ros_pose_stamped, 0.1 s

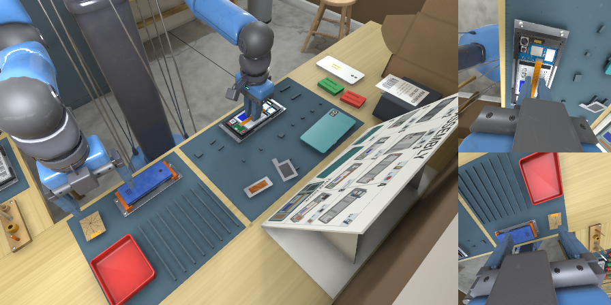R 448 -206 136, 0 0 -100, 0 -100 0, 94. L 361 213 34, -1 0 -100, 99 13 -1, 16. Base. Camera 795 -123 581, -52 30 -80, 55 84 -4
right_pose: {position: {x: 0.4479, y: -0.2061, z: 0.1359}, orientation: {x: 1.000, y: 0.000, z: 0.000, w: 0.000}}
right_gripper: {position: 0.0940}
left_pose: {position: {x: 0.3610, y: 0.2130, z: 0.0340}, orientation: {x: -0.661, y: -0.750, z: 0.003, w: 0.005}}
left_gripper: {position: 0.0163}
base: {forward: 0.0000, left: 0.0000, turn_left: 0.000}

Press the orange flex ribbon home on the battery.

right_pose: {position: {x: 0.4478, y: -0.2061, z: 0.1359}, orientation: {x: 1.000, y: 0.000, z: 0.000, w: 0.000}}
left_pose: {position: {x: 0.3610, y: 0.2130, z: 0.0347}, orientation: {x: -0.661, y: -0.751, z: -0.001, w: 0.000}}
left_gripper: {position: 0.0003}
